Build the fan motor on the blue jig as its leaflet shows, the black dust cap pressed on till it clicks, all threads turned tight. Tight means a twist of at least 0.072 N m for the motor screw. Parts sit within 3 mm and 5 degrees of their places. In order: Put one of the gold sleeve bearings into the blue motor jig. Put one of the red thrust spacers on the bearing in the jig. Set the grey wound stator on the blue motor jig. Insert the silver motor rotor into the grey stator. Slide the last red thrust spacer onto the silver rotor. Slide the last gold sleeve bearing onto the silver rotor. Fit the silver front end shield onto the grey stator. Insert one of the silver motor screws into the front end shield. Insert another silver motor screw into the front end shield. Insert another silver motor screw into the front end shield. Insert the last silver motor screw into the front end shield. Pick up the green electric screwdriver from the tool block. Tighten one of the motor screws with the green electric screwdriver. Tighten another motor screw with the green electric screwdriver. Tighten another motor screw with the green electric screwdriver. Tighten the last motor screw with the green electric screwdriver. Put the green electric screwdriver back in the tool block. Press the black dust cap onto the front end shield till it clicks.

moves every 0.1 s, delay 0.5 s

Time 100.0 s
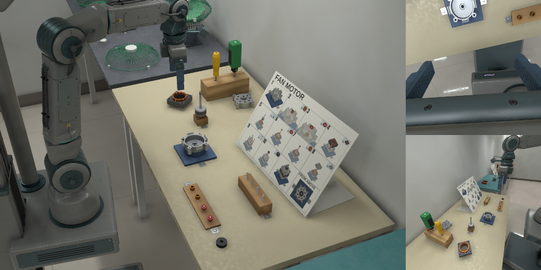C536 R479697593500600500523500403110e413635534

hold
R501501497
R502503494
R504512487
R506525480500500500460
R507537474500500500460
R507544473500500500460
R508547472500500500460
R508548472500500500472
R508548472
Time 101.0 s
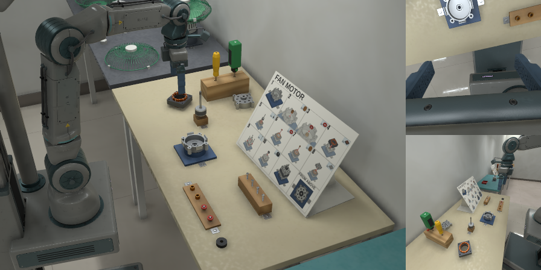C536 R480701589500600500523500403096e412635533

R508549473
R508549474
R508549474
R507549474
R507549474
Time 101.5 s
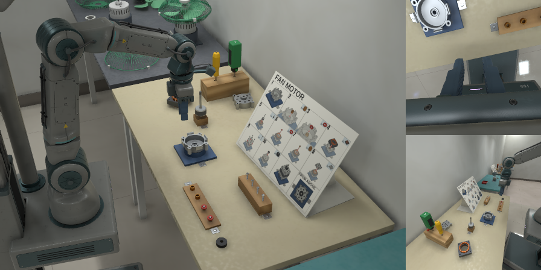C536 R484724575500600500523500403025e412635532

R507547476
R507545478
R505536483
R503525489
R502512495
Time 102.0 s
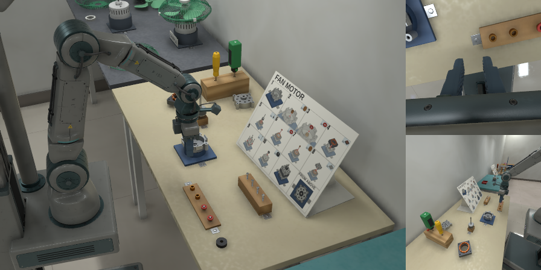C536 R487749562500600500523500403025e422636533

R500505498
hold
hold
R500501500
R500507500
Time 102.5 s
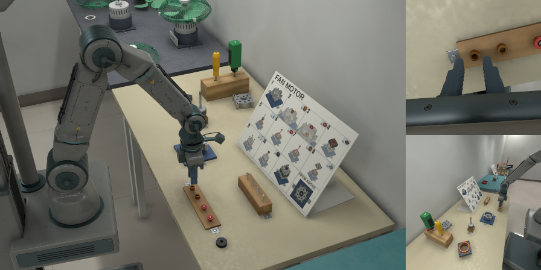C536 R490767553500600500523500403025e436640534

R499513500
R499516500
R499514500
R500509500
hold
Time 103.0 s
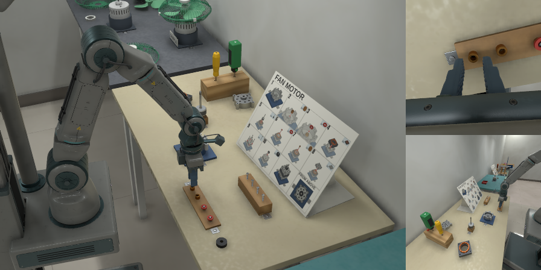C536 R490768553500600500523500403025e437641534

hold
R500499500500500500475
hold
hold
hold
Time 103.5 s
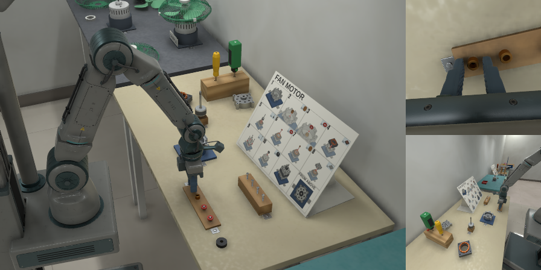C536 R489774553500600500523500403025e442643535

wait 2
R500494500
R500486502
R500476511
R500471523
R501471536
R502475545
